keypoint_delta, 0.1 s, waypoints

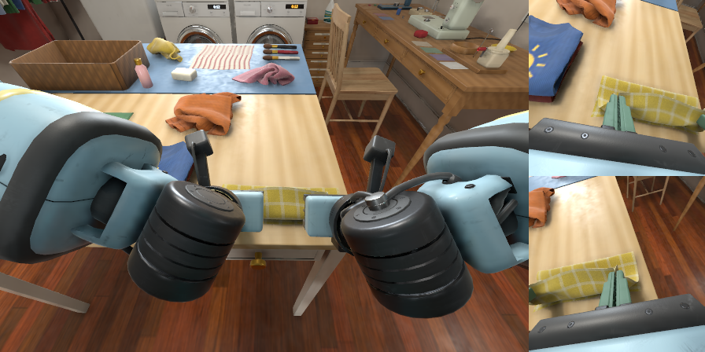R 113 310 217, 3 71 71, 100 -1 -3, 2. L -55 310 224, 3 72 70, 100 0 -3, 2. Base. Camera 1171, 0 75 67, 100 0 0

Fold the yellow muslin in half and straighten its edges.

R502490510504499501495499501 L498489510496500501505500500 B500500500
